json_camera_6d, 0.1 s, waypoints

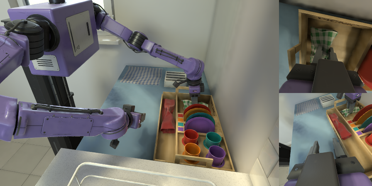R -13 88 696, 31 2 95, 94 17 -30, 48. L 287 56 919, 18 84 51, -18 53 -83, 24. Base. Camera 1405, -2 -84 -54
{"right": {"position": [-0.013, 0.088, 0.696], "rotation": [0.167, -0.985, -0.035, 0.937, 0.170, -0.304], "gripper": 0.048}, "left": {"position": [0.287, 0.056, 0.919], "rotation": [0.967, -0.052, -0.248, -0.183, 0.534, -0.826], "gripper": 0.024}, "base": [0.000, 0.000, 0.000]}

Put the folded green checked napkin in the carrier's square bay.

{"right": {"position": [-0.013, 0.088, 0.696], "rotation": [0.167, -0.986, -0.031, 0.939, 0.168, -0.300], "gripper": 0.048}, "left": {"position": [0.287, 0.059, 0.923], "rotation": [0.966, -0.049, -0.253, -0.189, 0.535, -0.824], "gripper": 0.025}, "base": [0.000, 0.000, 0.000]}
